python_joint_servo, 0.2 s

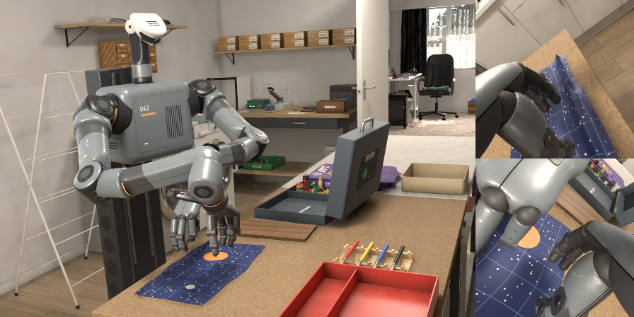R joints 42 38 -23 78 86 -102 -79, 580 -236 74, -1 -1 -100, -35 94 -1, 51, tips 17 13 123, 27 80 125, 6 81 125, -13 41 67. L joints 59 10 -69 90 46 -59 21, 475 -258 70, 0 1 -100, -39 92 1, 52, tips 17 -12 123, 27 -81 125, 6 -81 124, -13 -40 67. Torso joints 638. Base. Camera 1493 -1130 546, -67 71 -19, 73 68 -5
right.servo_j([0.736, 0.668, -0.395, 1.358, 1.500, -1.782, -1.378])
right.gripper.move(0.051)
right.move_thumb(0.017, 0.013, 0.123)
right.move_index(0.027, 0.080, 0.125)
right.move_middle(0.006, 0.081, 0.125)
right.move_ring(-0.013, 0.041, 0.067)
left.servo_j([1.029, 0.169, -1.199, 1.567, 0.803, -1.032, 0.361])
left.gripper.move(0.052)
left.move_thumb(0.017, -0.012, 0.123)
left.move_index(0.027, -0.081, 0.125)
left.move_middle(0.006, -0.081, 0.124)
left.move_ring(-0.013, -0.040, 0.067)
torso.move(0.638)
base.move(0.000, 0.000, 0.000)

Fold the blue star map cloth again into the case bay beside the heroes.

right.servo_j([0.735, 0.636, -0.424, 1.302, 1.473, -1.753, -1.432])
right.move_middle(0.006, 0.080, 0.125)
left.servo_j([1.009, 0.133, -1.230, 1.501, 0.775, -0.974, 0.348])
left.move_middle(0.006, -0.080, 0.124)
left.move_ring(-0.013, -0.040, 0.066)
